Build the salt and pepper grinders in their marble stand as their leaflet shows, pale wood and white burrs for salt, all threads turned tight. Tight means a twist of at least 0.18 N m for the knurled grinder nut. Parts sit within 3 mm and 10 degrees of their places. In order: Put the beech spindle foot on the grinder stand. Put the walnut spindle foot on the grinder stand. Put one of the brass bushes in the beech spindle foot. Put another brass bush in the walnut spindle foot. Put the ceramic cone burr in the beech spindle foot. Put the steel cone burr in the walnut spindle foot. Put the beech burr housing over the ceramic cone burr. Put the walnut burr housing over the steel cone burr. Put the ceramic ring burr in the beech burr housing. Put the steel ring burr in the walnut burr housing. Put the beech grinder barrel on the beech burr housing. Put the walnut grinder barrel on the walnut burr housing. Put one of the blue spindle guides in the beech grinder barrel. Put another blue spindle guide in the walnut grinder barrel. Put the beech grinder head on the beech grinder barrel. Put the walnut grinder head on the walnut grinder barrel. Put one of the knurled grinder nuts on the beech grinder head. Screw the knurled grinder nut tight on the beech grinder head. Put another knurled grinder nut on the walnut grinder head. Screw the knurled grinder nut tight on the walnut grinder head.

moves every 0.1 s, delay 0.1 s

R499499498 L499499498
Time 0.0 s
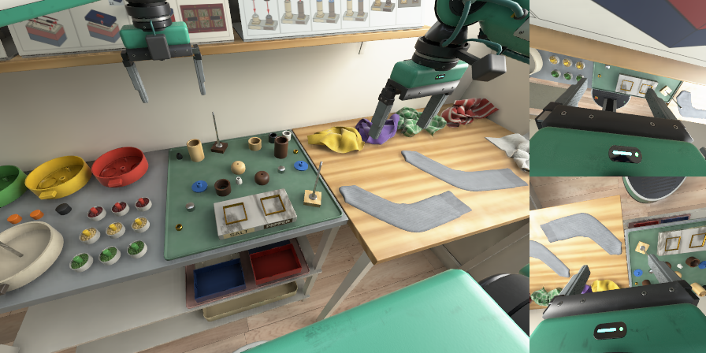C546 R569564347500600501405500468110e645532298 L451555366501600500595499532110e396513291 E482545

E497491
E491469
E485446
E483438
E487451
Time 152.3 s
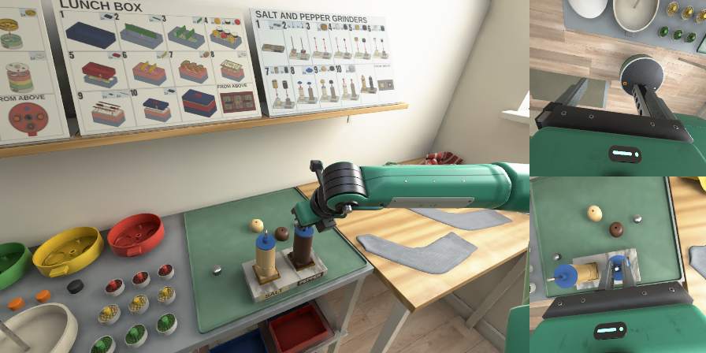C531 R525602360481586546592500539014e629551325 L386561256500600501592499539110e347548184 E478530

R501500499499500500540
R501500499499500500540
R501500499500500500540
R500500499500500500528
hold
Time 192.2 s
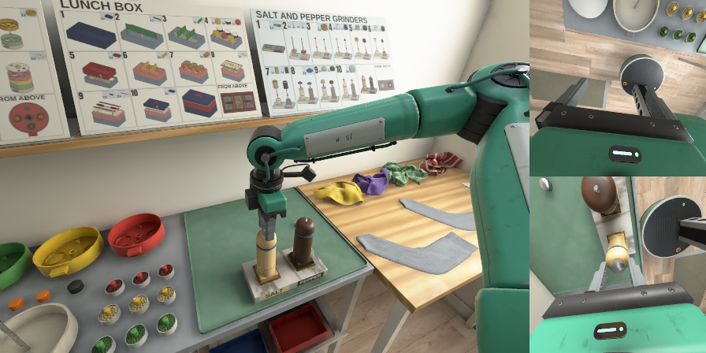C531 R501596348500600500542500409037e592519338 L387561256501600501592499539110e347548183 E478530

R501500500500439500500
R501499499500439500500
R501499499500438501500e501513505
R501499499500438501500
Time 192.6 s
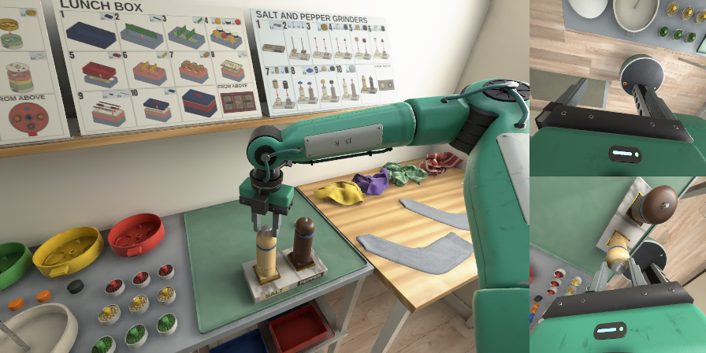C531 R501595348500600500596500473037e593525341 L386561256501600501592499539110e347548183 E478530

R501500499500438500500
R501500499500438500500e499512505
R501499500500439501500
R501499499500439501500e501509503
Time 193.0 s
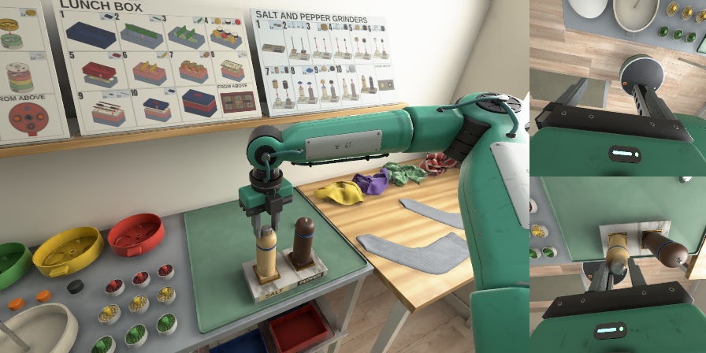C531 R501595348500600500582500558037e594530342 L386561256501600501592499539110e347548183 E478530

R501500499500438500500
R501499499500439500500
R501499499500438500500e500510503
R501499499500438500500
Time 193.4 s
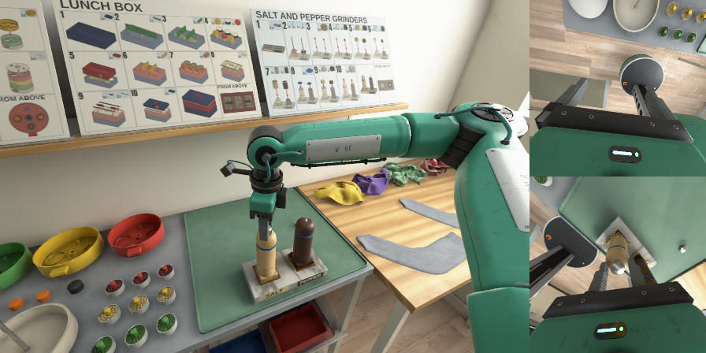C531 R501595348500600500497500600037e594535344 L387561256501600501592499539110e347548183 E478530

R501499499500438500500
R501500499499438500500e501508503
R501500499499438500500
R501500499500438500500
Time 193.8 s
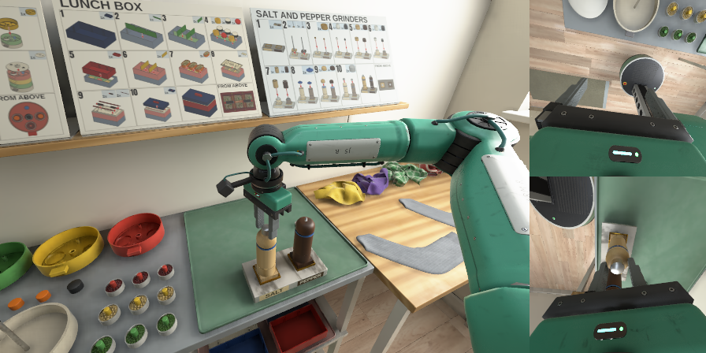C531 R501595348500600500427500569037e594538345 L387560256501600501592499539110e347548183 E478530

R501499499500438501500e499511503
R501499499500439501500
R502499499500438500500e499507502
R502500499500439500500
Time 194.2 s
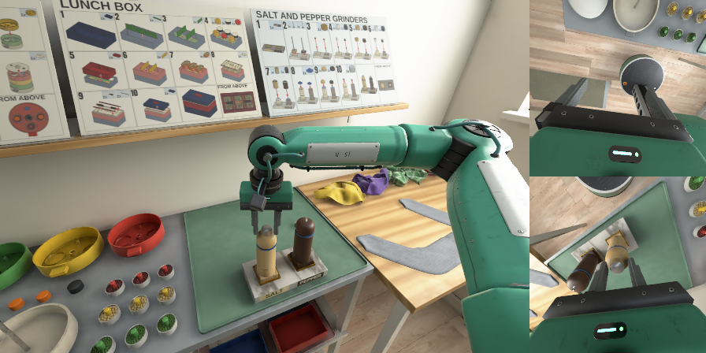C531 R501595347499600500403499477037e595543346 L386561256501600501592499539110e347548183 E478530

R501499500500438500500e498506502
R501499500500438500500
R501499499500442500500
R501500499500463500500
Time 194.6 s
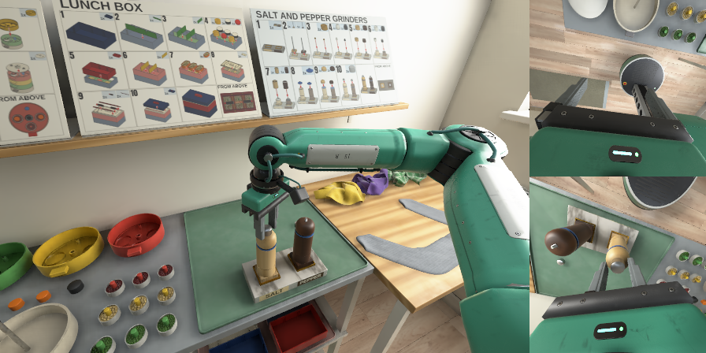C531 R501595348500600500448500415037e595545346 L386561256501600501592499539110e347548183 E478530

hold
hold
R501499499500500500500
hold
hold
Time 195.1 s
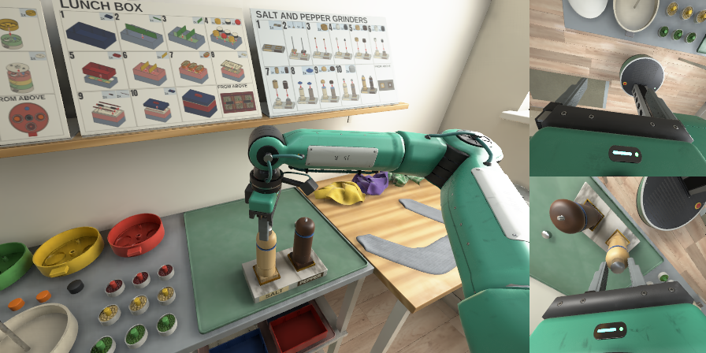C531 R501595347500600500478500402037e594547347 L387561256501600501592499539110e347548183 E478530

R501499499500500500463
hold
hold
hold
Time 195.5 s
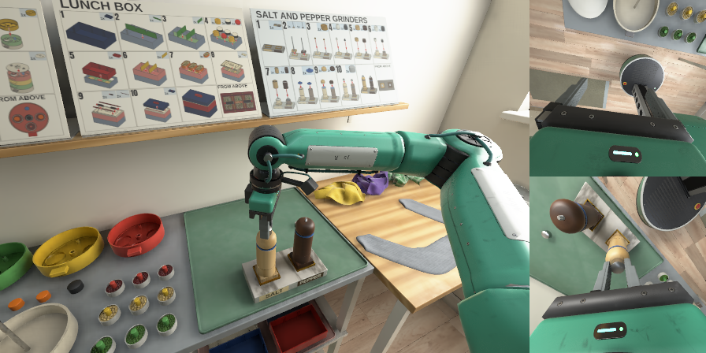C531 R501595347500600500478500402025e594547347 L386561256501600501592499539110e347548183 E478530

R501499500500504500500e500495499
R501499500500525500500
R501500499501547500500
R501500499501560500500
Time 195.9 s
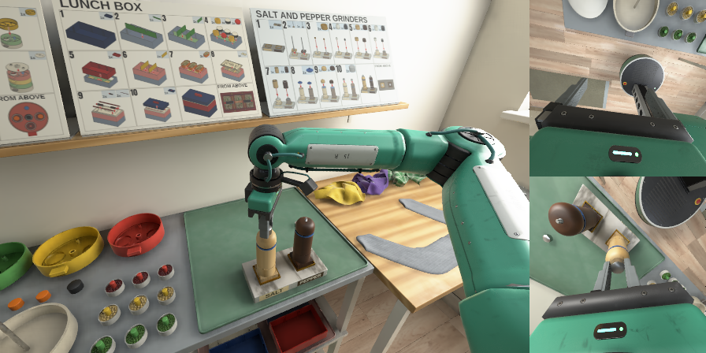C531 R501595348500600499465499406025e594545347 L387560256501600501592499539110e347548183 E478530

R501500499500561500500e498493499
R501500499500562500500
R501500499500562500500e499490498
R501500499500562500500
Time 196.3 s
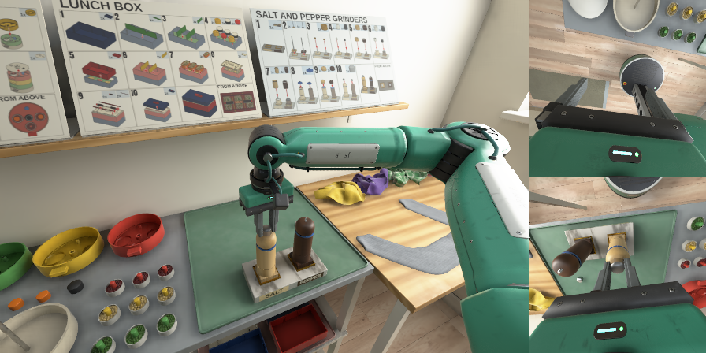C531 R501595347500600500406500466025e595543346 L386561256500600501592499539110e347548183 E478530

R501500499500562499500
R501500499500562499500e499490498
R501500499500561500500
R501500499500562500500
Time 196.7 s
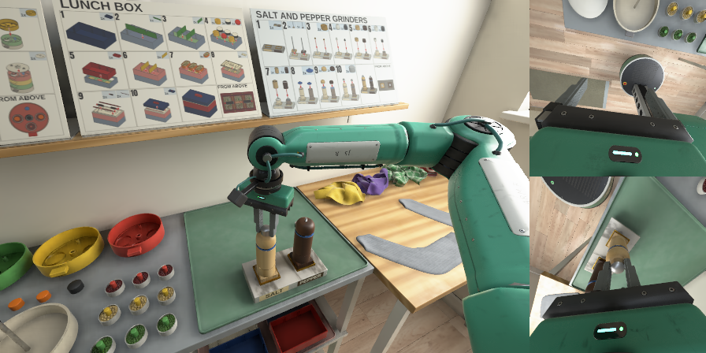C531 R501595348500600500420500560025e595537345 L386561256501600501592499539110e347548183 E478530

R501500499500562500500e498491498
R501500499500562500500
R501500499500562500500
R501500500500562500500e497491498
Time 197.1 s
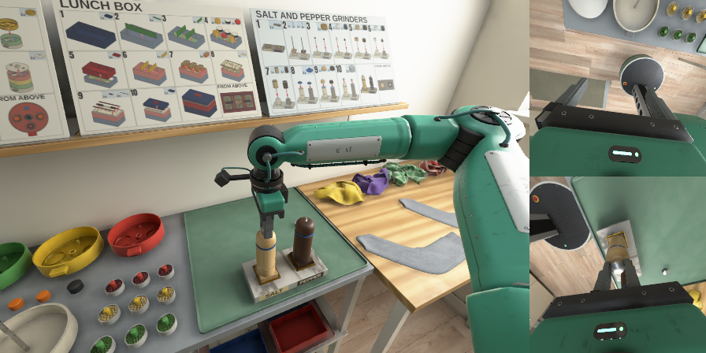C531 R501595348500600501485499599025e594535344 L386560256500600501592499539110e347548183 E478530

R501500500499562500500
R501500500500562500500e497489497
R501500499500562500500
R500500499500561500500e497488497
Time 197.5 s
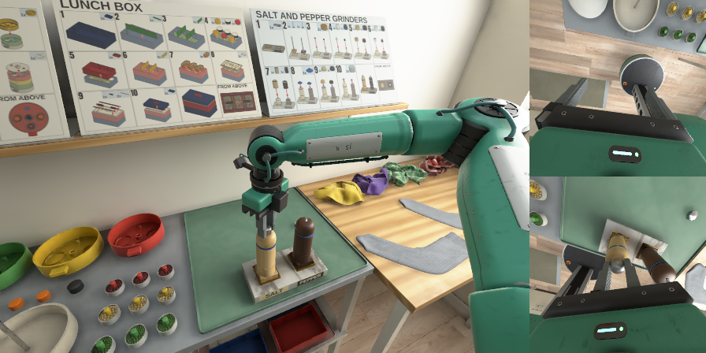C531 R501595348500600500568500574025e594531343 L386561256500600501592499539110e347548183 E478530

R501500499500561500500
R501500499500562500500
R501500499500562500500e497488496
R501500500500562500500
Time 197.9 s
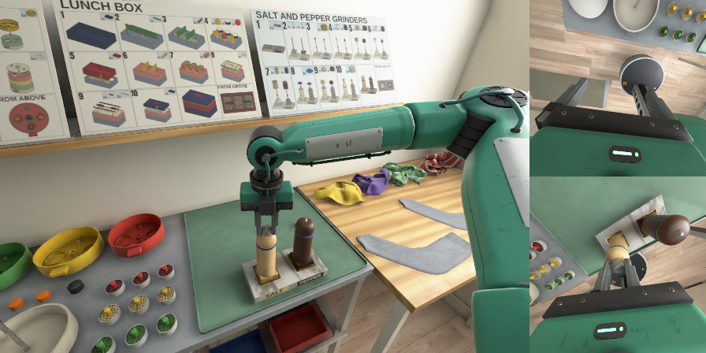C531 R501596348500600500600500495025e593526341 L386561256501600501592499539110e347548183 E478530

R501500500500562500500
R501500500500562500500e496486494
R501500499501557500500
R501500499501537500500
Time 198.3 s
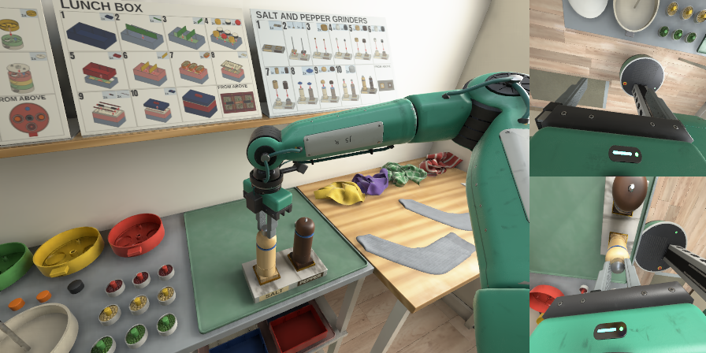C531 R501596348500600500559500419025e592521339 L386561256501600501592499539110e347548183 E478530

R501500500500514500500
hold
hold
R501500499501500500512
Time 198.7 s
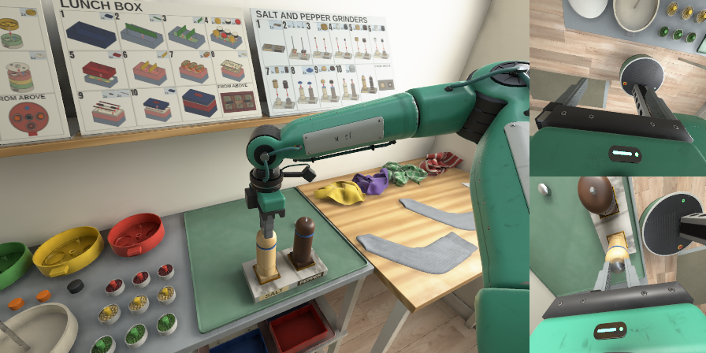C531 R501595348500600499530499404025e591518338 L386560256501600501592499539110e347548183 E478530

hold
hold
hold
R502499499500496500500
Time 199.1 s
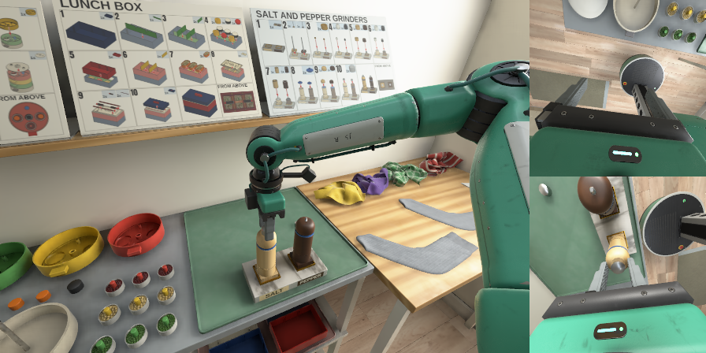C531 R501596348500600500529500404037e591518338 L386560256501600501592499539110e347548183 E478530

R502499499500475500500
R501499500500453501500
R501499500500441501500e503514506
R501499500500439500500
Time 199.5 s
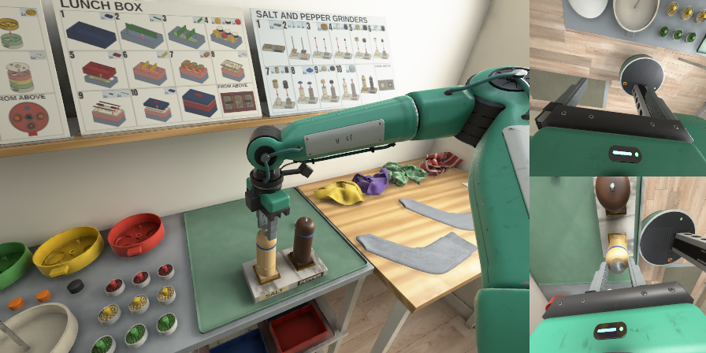C531 R501595348500600500560500420037e592521339 L387560256501600501592499539110e347548183 E478530

R501499499500439500500
R500500499500439500500e501514506
R501500499500438500500
R501499499500438500500e500510504
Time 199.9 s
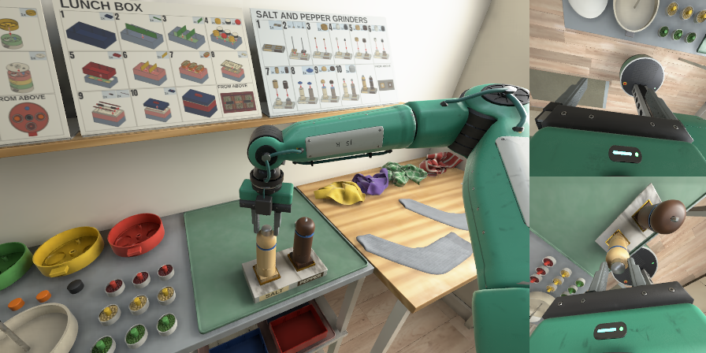C531 R501595348500600500600500495037e593526341 L386561256501600501592499539110e347548183 E478530

R501499499500438500500
R501499500500439500500
R501500499499439500500e500510504
R501500499499438500500
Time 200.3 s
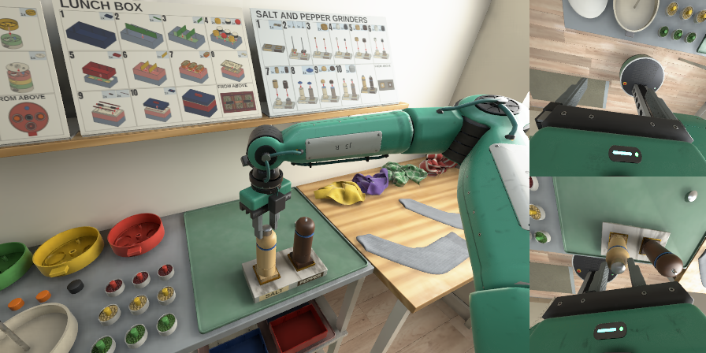C531 R501595348500600500558500581037e594532343 L387561256501600501592499539110e347548183 E478530

R501499499500439501500
R501499499500439501500e501510503
R501499499500439500500
R501499499500438500500
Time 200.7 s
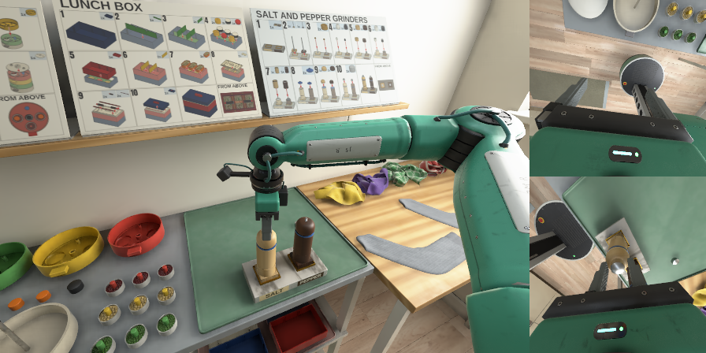C531 R501595348500600500486500599037e594535344 L386561256501600501592499539110e347548183 E478530

R501500499500438500500e499509503
R501500499500439500500
R501499499500438500500
R501499499499439500500e500507502
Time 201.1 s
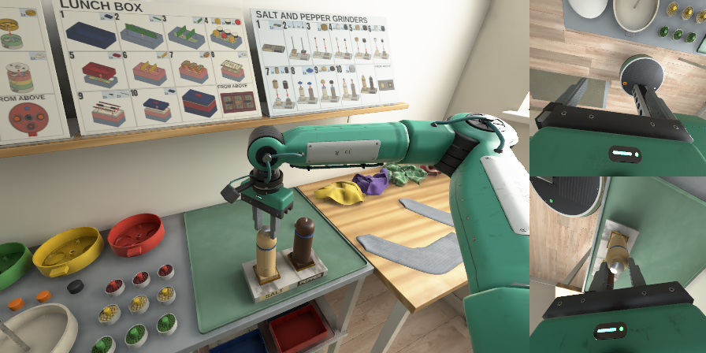C531 R501595347500600500414500551037e594539345 L386561256501600501592499539110e347548183 E478530

R501499499499439500500
R501499499500438500500
R502500499500438500500e500508502
R502500500500438500500
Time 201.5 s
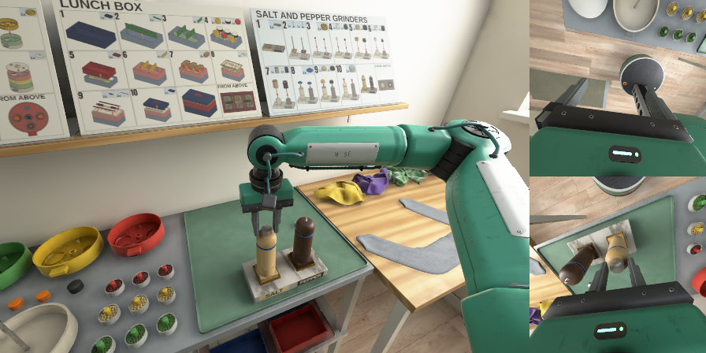C531 R501595347500600500406500466037e594542346 L387561256501600501592499539110e347548183 E478530

R501499500500439500500
R501499500500443500500e499506502
R501500499500463500500
R501499499500485500500
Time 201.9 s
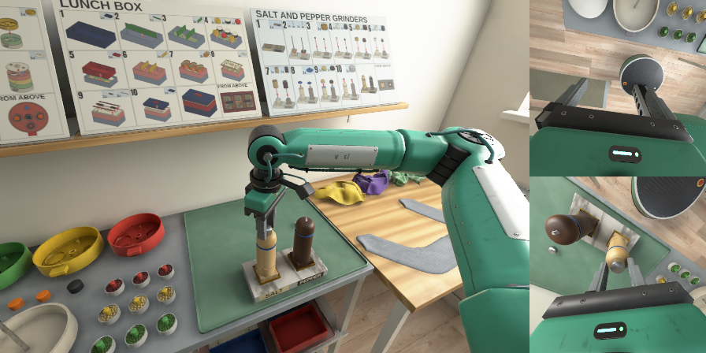C531 R501595348500600500465500406037e594545347 L387560256501600501592499539110e347548183 E478530

hold
hold
R501500499500501500463
hold
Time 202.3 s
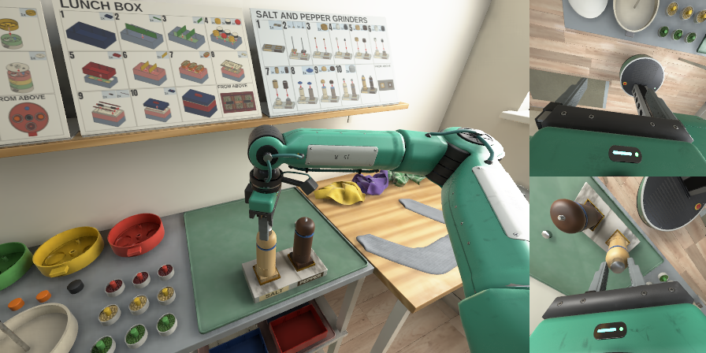C531 R501595348500600500478500402037e594545347 L387561256501600501592499539110e347548183 E478530

R501499499500500500500
hold
R501499499500504500500
R501500499500525500500
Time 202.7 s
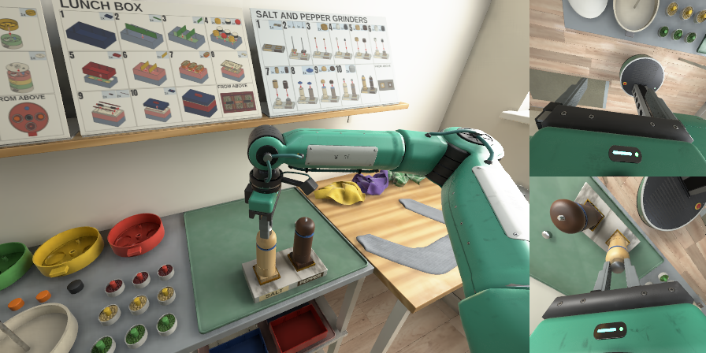C531 R501595348500600500477500403025e594545347 L386561256501600501592499539110e347548183 E478530

R501500499500547500500
R501500499500559500500e499494499
R501500499500562500500
R501500499500562500500e499491498
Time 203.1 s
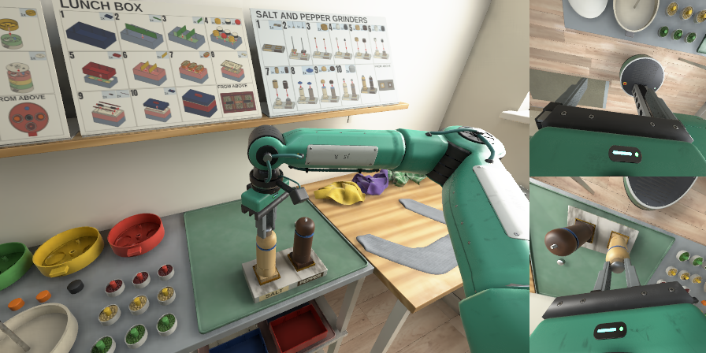C531 R501595348500600500430500429025e594544346 L386561256501600501592499539110e347548183 E478530

R501500499500562500500
R501500499500562500500
R501500499500561500500e497493499
R501500499500562500500
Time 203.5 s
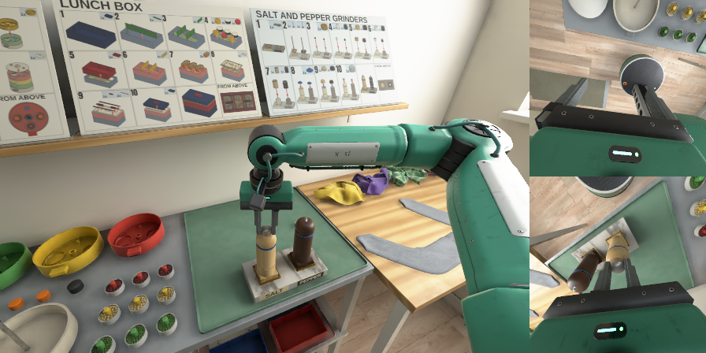C531 R501595348500600500400500510025e594541346 L386561256501600501592499539110e347548183 E478530

R500500499500561500500e498490498
R500500499500562500500
R501500499500562500500
R501500499500562500500e498491498
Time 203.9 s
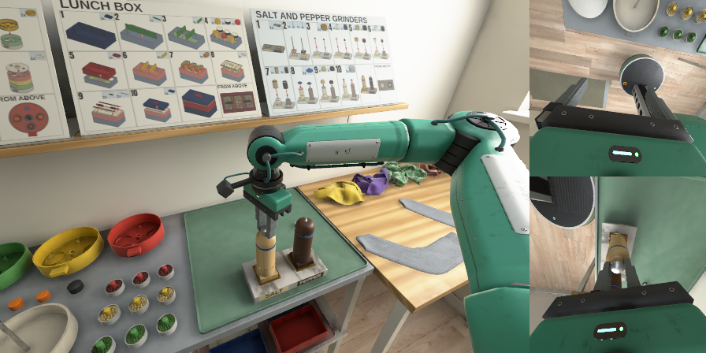C531 R501595348500600500444500583025e594537345 L386561256501600501592499539110e347548183 E478530

R501500499500562500500
R501500499500562500500e497489497
R501500500500562500500
R500500500500562500500
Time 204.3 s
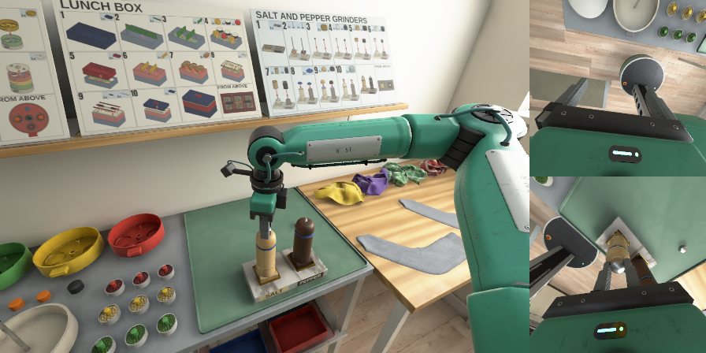C531 R501595348500600500529500596025e594533344 L386561256501600501592499539110e347548183 E478530

R501500500500561500500e496489497
R501500499500562500500
R501500499500562500500
R501500499500561500500e496489497
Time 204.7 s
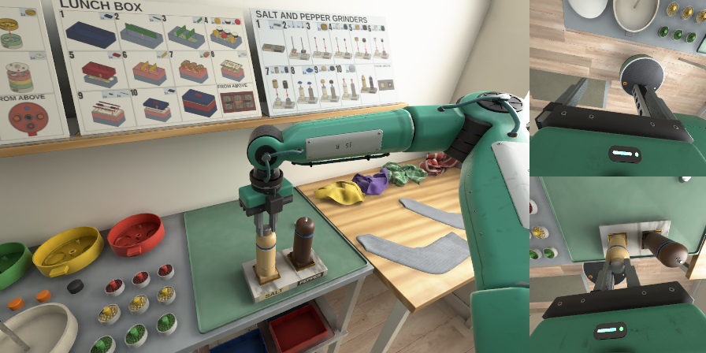C531 R501595348500600500593500538025e594529342 L386561256501600501592499539110e347548183 E478530

R501500500500562500500
R501500499500562500500e496486495
R501500499500562500500
R501500499500562500500
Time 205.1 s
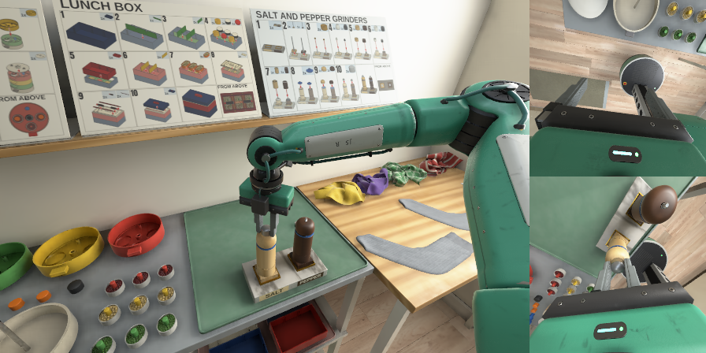C531 R501595348500600500588500453025e593524340 L386561256501600501592499539110e347548183 E478530

R501500500500557500500e495487496
R501500500500537500500
R501500499500515500500
hold
